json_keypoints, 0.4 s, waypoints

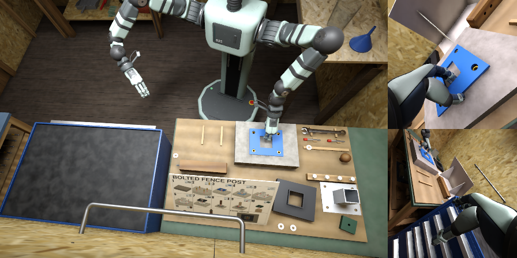R 507 -284 214, 14 23 -96, 49 83 27, 81, tips 13 -10 103, 18 89 104, 3 90 105, -11 90 102. L 427 348 81, -2 -2 -100, -93 -36 3, 32, tips 12 -17 104, 20 -61 106, 6 -62 105, -8 -36 47. Base. Camera 911 286 1136, -31 -24 -92, -43 90 -9
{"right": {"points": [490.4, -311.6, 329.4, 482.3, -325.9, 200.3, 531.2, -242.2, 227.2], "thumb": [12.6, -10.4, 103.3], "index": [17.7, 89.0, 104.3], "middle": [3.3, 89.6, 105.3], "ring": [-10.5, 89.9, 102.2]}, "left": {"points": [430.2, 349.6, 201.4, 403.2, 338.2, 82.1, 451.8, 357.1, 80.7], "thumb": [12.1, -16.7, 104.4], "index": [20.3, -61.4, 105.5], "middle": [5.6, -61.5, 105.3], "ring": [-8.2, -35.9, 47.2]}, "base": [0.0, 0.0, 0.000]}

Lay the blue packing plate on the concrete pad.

{"right": {"points": [490.6, -311.4, 329.3, 482.6, -325.7, 200.2, 531.5, -242.0, 227.1], "thumb": [12.5, -10.3, 103.3], "ring": [-10.6, 89.9, 102.2]}, "left": {"points": [430.2, 349.3, 200.2, 402.9, 338.0, 80.8, 453.5, 357.6, 79.7], "thumb": [11.4, -16.2, 104.6], "index": [20.3, -62.4, 105.5], "middle": [5.7, -62.5, 105.3], "ring": [-8.2, -35.5, 47.1]}, "base": [0.0, -0.1, 0.000]}
